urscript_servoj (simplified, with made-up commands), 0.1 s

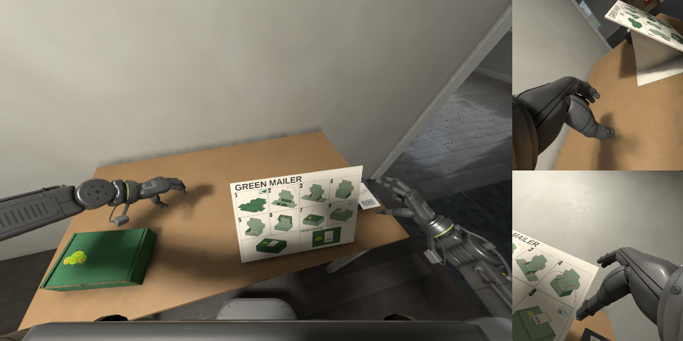R joints -41 47 30 110 -21 39 89, 404 -367 232, 62 58 -52, 56 13 82, 81, tips 12 -10 103, 20 89 104, 6 89 105, -8 34 56, -18 33 50. L joints 103 84 -131 117 119 -18 -50, 437 270 174, 17 -20 -97, -62 74 -26, 58, tips 13 -4 105, 18 -75 105, 3 -75 105, -11 -75 102, -23 -75 92. Torso joints 775. Base. Head 0 49. Camera 131 -3 663, 66 0 -75, 0 -100 0
right: servoj([-0.7177, 0.8257, 0.5237, 1.9149, -0.3630, 0.6731, 1.5476])
right: rq_move(0)
right: set_thumb([0.012, -0.010, 0.103])
right: set_index([0.020, 0.089, 0.104])
right: set_middle([0.006, 0.089, 0.105])
right: set_ring([-0.008, 0.034, 0.056])
right: set_little([-0.018, 0.033, 0.050])
left: servoj([1.8046, 1.4730, -2.2902, 2.0436, 2.0848, -0.3117, -0.8696])
left: rq_move(71)
left: set_thumb([0.013, -0.004, 0.105])
left: set_index([0.018, -0.075, 0.105])
left: set_middle([0.003, -0.075, 0.105])
left: set_ring([-0.011, -0.075, 0.102])
left: set_little([-0.023, -0.075, 0.092])
set_torso([0.775])
set_base([0.000, 0.000, 0.0000])
set_head([-0.0012, 0.8509])

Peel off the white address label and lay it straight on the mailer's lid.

right: servoj([-0.7207, 0.8246, 0.5250, 1.9213, -0.3644, 0.6688, 1.5477])
right: rq_move(2)
right: set_index([0.020, 0.089, 0.105])
left: servoj([1.8023, 1.4767, -2.2880, 2.0424, 2.0949, -0.3137, -0.8817])
left: set_thumb([0.012, -0.003, 0.104])
left: set_little([-0.023, -0.077, 0.091])
set_base([0.012, -0.036, -0.0095])
